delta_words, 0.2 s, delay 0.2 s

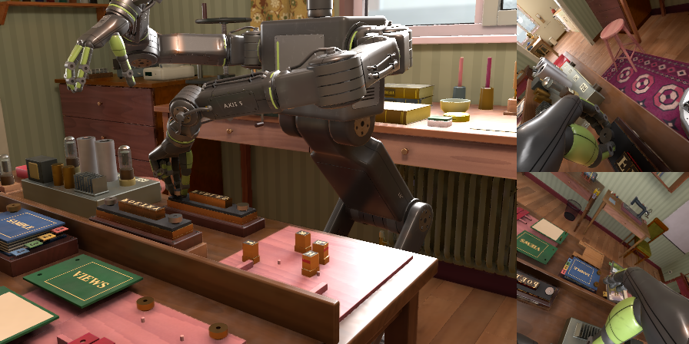R -315 86 1076, 0 100 0, -74 0 -67, 96, tips 15 -12 123, 21 106 124, 4 106 125, -13 107 122, -28 104 102. L -186 326 1111, 1 100 -1, 59 -1 -81, 17, tips 17 -31 125, 24 -64 125, 6 -62 125, -10 -42 56, -22 -41 51. Base. Camera 375, -1 25 97, 100 3 0

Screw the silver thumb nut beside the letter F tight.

R right 0 L right 1 down 1 away 1 cw 47 close 15t499488497i499507498m500506497r500500500l500500500 B500500500
